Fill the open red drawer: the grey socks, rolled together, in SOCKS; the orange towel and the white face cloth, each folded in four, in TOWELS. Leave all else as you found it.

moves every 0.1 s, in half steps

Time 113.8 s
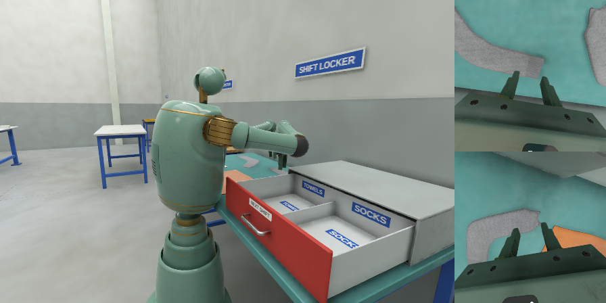C512 R576588541499600500441499419044e572541468 L583590621515599505466501594044e502550611

R496550534 L556524524
R498528520 L533512514505500494500
L514502503
hold
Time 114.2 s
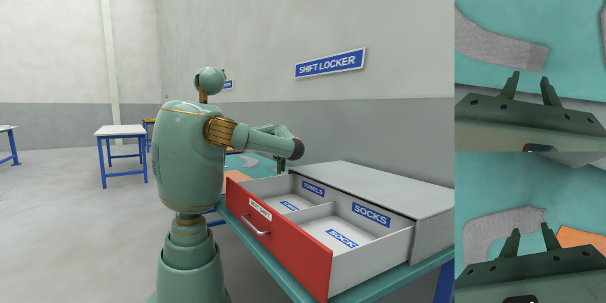C512 R576593545500600500441500419044e570546473 L589593623518598507466500594044e508546605

hold
R492528495 L498528504503500492500
R487558493 L497556508503500486500
R487570493 L497570510503500486500
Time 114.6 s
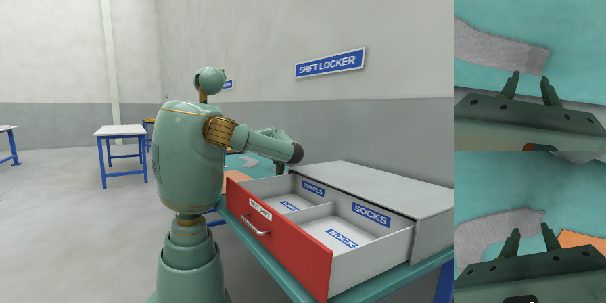C512 R574601544499600500441500419044e569550471 L588601624524597509466500594044e505551607

R489566493500498498500 L499564508503500488500
R493554493 L500552502
R496538498 L500538500
R498520500500500500500 L498520500
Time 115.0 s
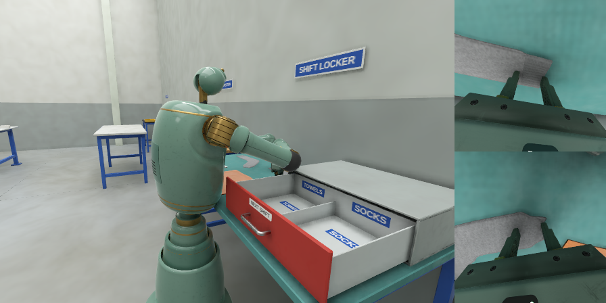C512 R573612543500600500441500419044e566557470 L588611625528596510466500594044e502557606

hold
hold
hold
R502502502500500500490 L500504496500500500490
R503502506500500500490 L503504492500500500490
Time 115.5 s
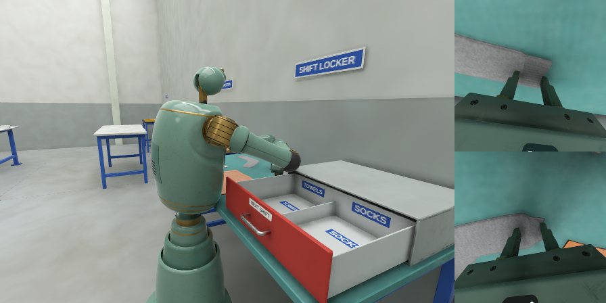C512 R573612543500600501441501419034e566557471 L588611625528595510466500594037e502557606

R505502507498500500490 L503502488500500500490
R505502507498500502490 L503502488500500500490
R505502507500500502490 L503502490498500500490
R505502507500500500490 L501502490498500500490
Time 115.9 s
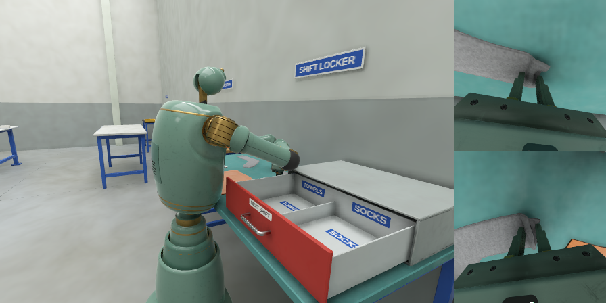C512 R574612545500600500441500419017e565557473 L589611623528595510466500594024e502557606

R505502507500500500492 L501502490500500502490
R505502507500500500493 L501502490500500502493
L501502492500500500493
R502502500 L500502498
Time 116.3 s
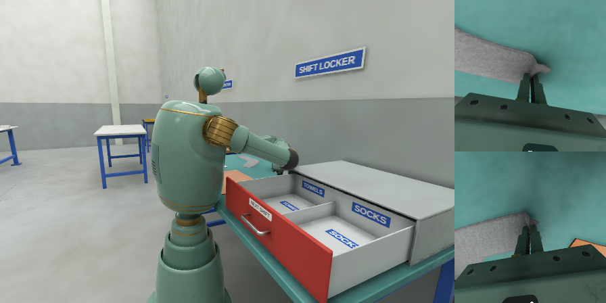C512 R575612546500600500442500419004e565557474 L590611621528595510466500594005e503558605

L500502500500500500495
hold
hold
R502480502 L496480498498500504500
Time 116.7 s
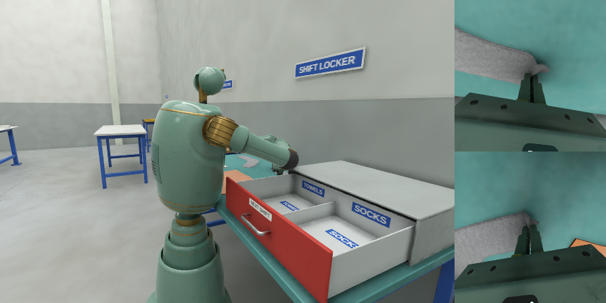C512 R575612546500600500442500419004e565557474 L590611621528595511466500594003e503558605

R504456504 L496456496497500506500
R505432507 L497432494497500506500
R505420507 L495422491497500508500
R509416509 L494418495497498508500
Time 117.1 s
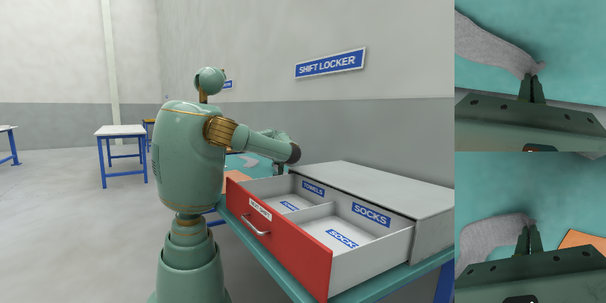C512 R577599548500600500442500419004e568549475 L589599620524597508466500594003e504553606

R515422514498498498500 L498424500499496506500
R528436523495490493500 L503436512502490500500
R543452531493484489500 L507452527503484494500
R558470538492478485500 L513470544505478487500
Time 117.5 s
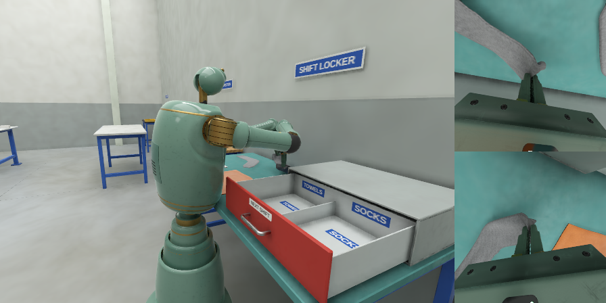C512 R583586552504600497447500415004e567539483 L590585623523597511459500591003e507546607

R566482543492474481500 L519482550510474483500
R560488541492476481500 L517488548510476483500
R547490531494480485500 L512490538507480487500
R526494517495488489500 L506494521505488490500
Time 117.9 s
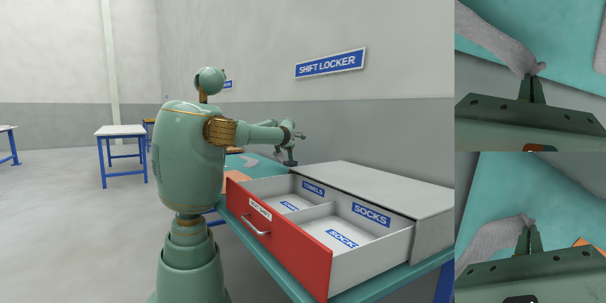C512 R595583561516598493462500407004e560534497 L593582633531593521444500583003e506544608

hold
L500498498
hold
hold
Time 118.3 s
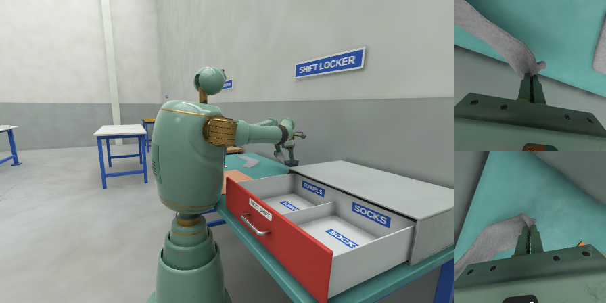C512 R596582562519598493464500407004e559534498 L594582633532592523443500582003e506545609

R500500500
hold
hold
hold
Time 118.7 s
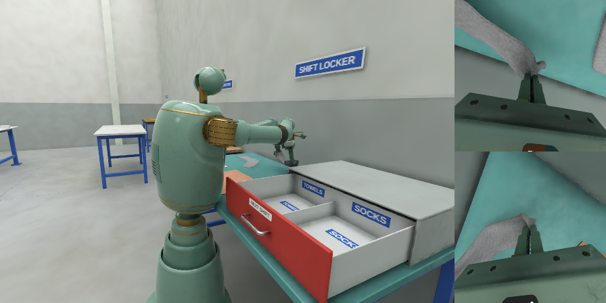C512 R596583562519598493464500407004e559534498 L594582633532592523443500582003e506545609

B500504500
B500512500
B500520500
B499528500
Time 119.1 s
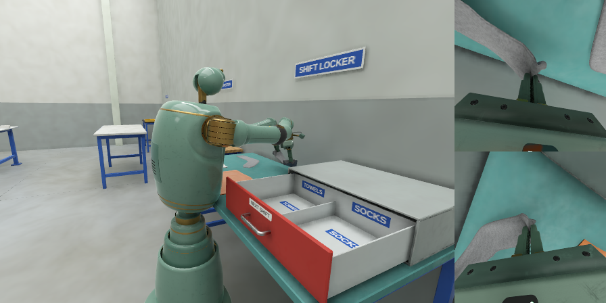C512 R595583566519598493464500407004e557534502 L592582637532592523443500582003e504545613

B499536500
B499542499
B499548500
B499553500
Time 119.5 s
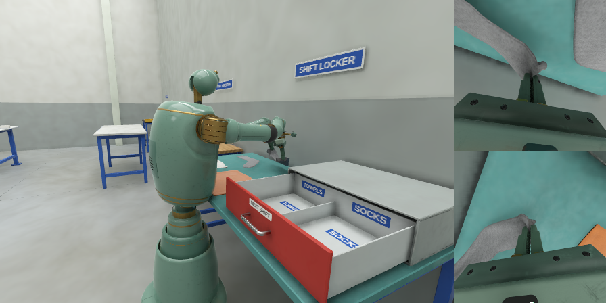C512 R587583581519598493464500407004e550534518 L584582653532592523443500582003e496545629

B499557500
B499559500
B499559499
B499560499
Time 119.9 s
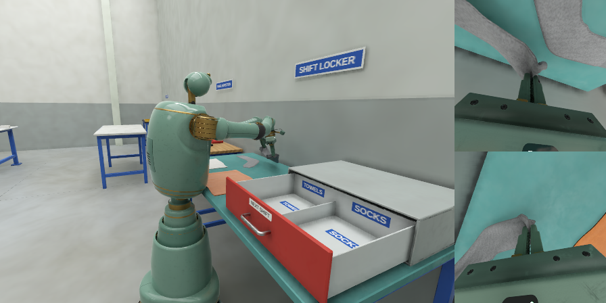C512 R576583604519598493464500407004e539534541 L573582676532592522443500582003e485545651

B499559500
B499556500
B499551500
B499546500
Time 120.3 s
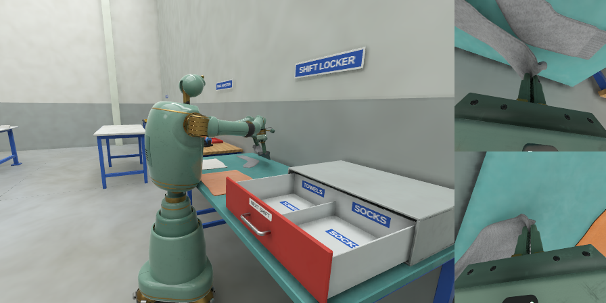C512 R565583626519598492464500407004e528534562 L563582698532592522443500582003e475545673

B499541500
B499534500
B500527500
B500519500
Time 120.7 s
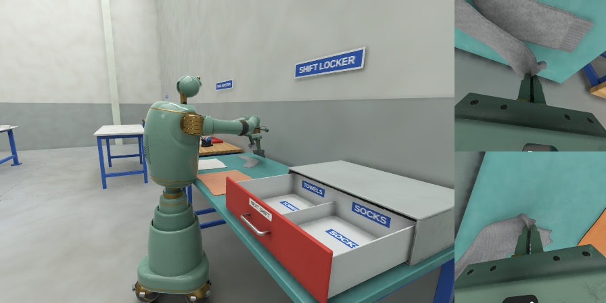C512 R559582640519598492463500407004e522534576 L556582711532592522443500582003e468545686

B500510500
hold
hold
hold
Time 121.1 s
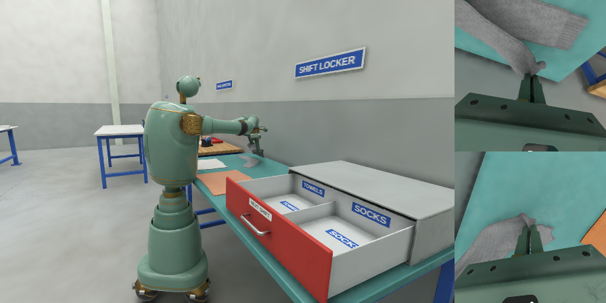C512 R558583641519598493463500407004e521534578 L555582713532592522443500582003e467545689

hold
hold
hold
hold
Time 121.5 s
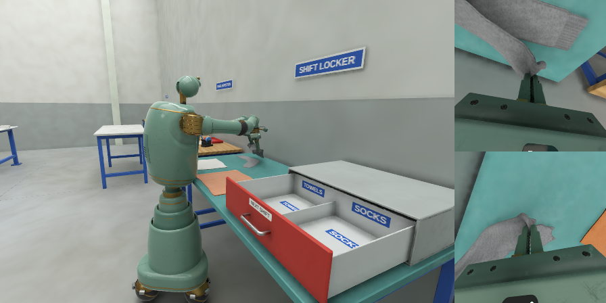C512 R558583642519598493463500407004e521534578 L555582713532592522443500582003e467545689

hold
hold
hold
hold
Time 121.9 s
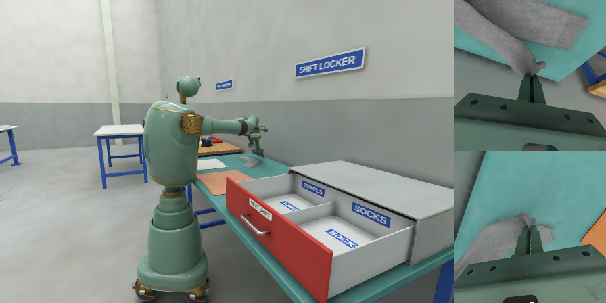C512 R558583642519598493463500407004e521534578 L555582713532592522443500582003e467545689

hold
hold
hold
hold
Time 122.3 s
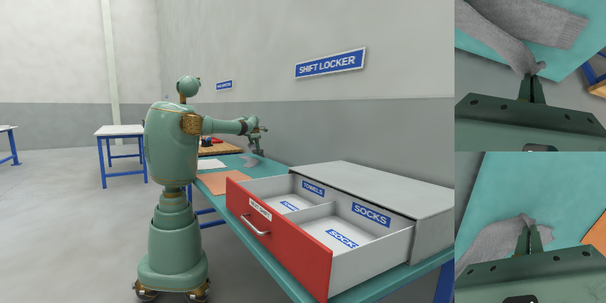C512 R558583642519598493463500407004e521534578 L555582713532592522443500582003e467545689

R500518500500500498500 L500518500
R500540502498500496500 L502540500
R496558502500502500500 L500558502498502502500
R488566501502502504500 L492564501497502506500
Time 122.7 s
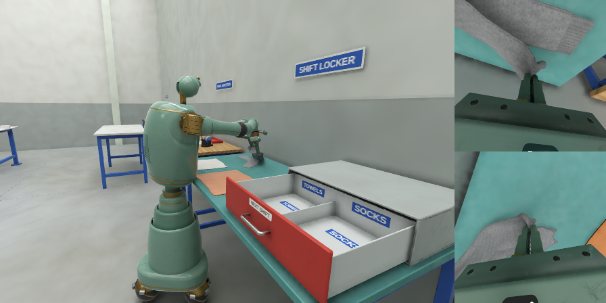C512 R558590642519598492463500407004e520538579 L555590713532592522444500583003e467547687

R478564498503500508500 L478564498495500510500
R466556496507498513500 L468554497491498511500
R456546495508500515500 L454546497488500517500
R448540494506500517500 L446540496486500521500
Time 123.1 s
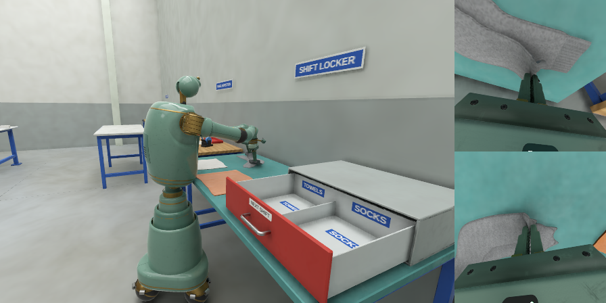C512 R551603641511599496463500407004e520546575 L549602713523596516444500583003e466551687

R446534494506500517500 L446536494486500521500
R450530495506500515500 L452530495488500519500
R462526496 L462526496490500515500
R474520497501500506500 L474520497493500509500
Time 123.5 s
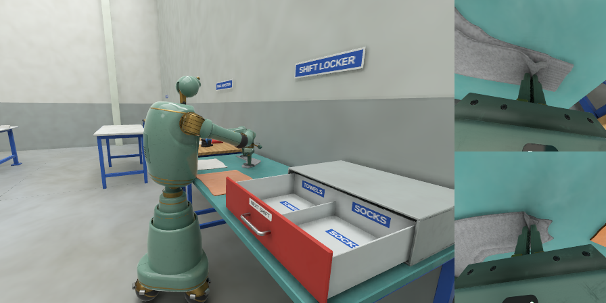C512 R541610640502600500463500407004e521553570 L539609712510599507444500583003e464554688

R488510499 L486510498
hold
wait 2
L500500500
hold
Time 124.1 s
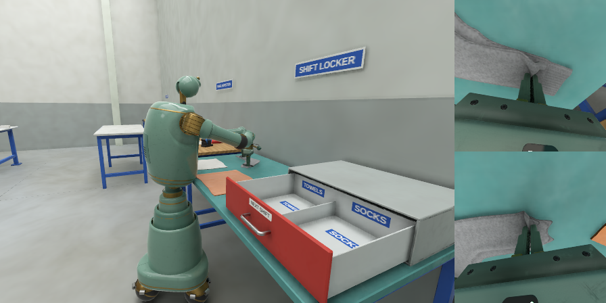C512 R540611640500600500463500407004e520554570 L538610712509599506444500583003e463555688

hold
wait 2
R498500500500500500536 L500500500500500500540
L500500500500500502540
L500500500500500500527
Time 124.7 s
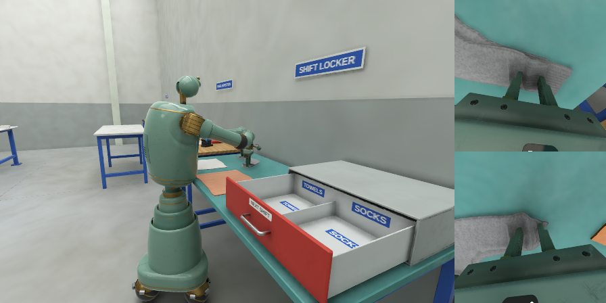C512 R539611640500600500463500407041e520554570 L538611712508600505444500583044e464554688

hold
R500490500 L498490500
R500474500 L498474500
R500456496 L498458498500498500500
